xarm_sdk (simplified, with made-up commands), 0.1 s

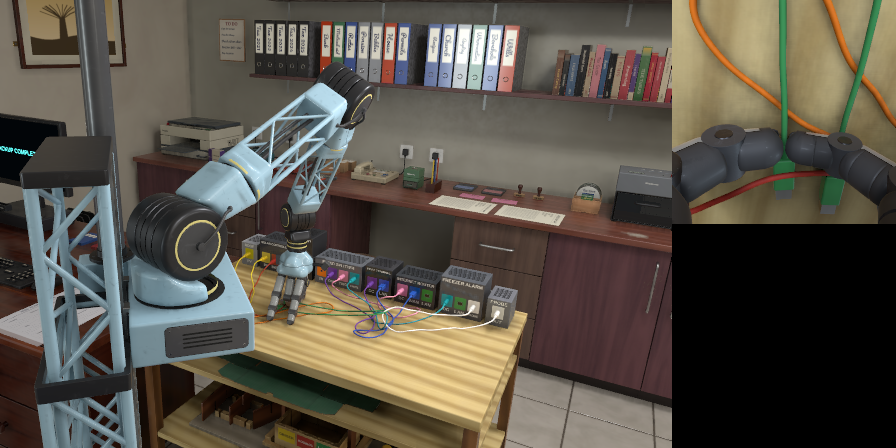R 427 499 807, -1 -2 -100, -62 -79 2, 1, tips 0 -13 156, 30 113 167, 0 11 159, -30 117 163. Base. Camera -5 -985 1565, 33 89 -31, 94 -34 4
arm.set_servo_cartesian([427.1, 499.1, 807.0, 178.7, -0.2, -38.1])
arm.set_gripper_position(4)
arm.move_thumb(0.0, -12.9, 156.4)
arm.move_index(30.3, 112.9, 166.8)
arm.move_middle(0.0, 11.2, 158.7)
arm.move_ring(-30.3, 117.4, 163.4)
base.move(0.0, 0.0, 0.0)

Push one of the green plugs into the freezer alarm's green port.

arm.set_servo_cartesian([423.9, 503.1, 814.8, 180.0, -0.4, -38.1])
arm.set_gripper_position(0)
arm.move_thumb(0.0, -10.4, 155.2)
arm.move_index(30.3, 108.0, 170.2)
arm.move_middle(0.0, 5.4, 156.4)
arm.move_ring(-30.3, 109.3, 169.0)
base.move(0.1, 0.0, 0.0)
